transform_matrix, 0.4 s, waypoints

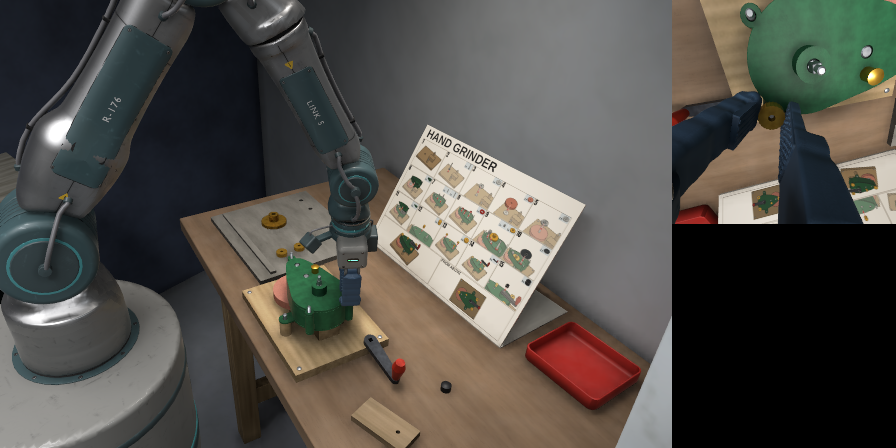R 435 -194 113, 11 8 -99, 74 66 13, 23. Base. Camera -213 -674 759, 66 52 -54, 62 -78 1
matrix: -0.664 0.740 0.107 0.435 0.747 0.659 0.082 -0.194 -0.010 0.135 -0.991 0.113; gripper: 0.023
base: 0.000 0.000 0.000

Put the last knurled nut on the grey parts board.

matrix: -0.989 -0.144 -0.019 0.424 -0.146 0.980 0.134 -0.191 -0.001 0.136 -0.991 0.112; gripper: 0.010
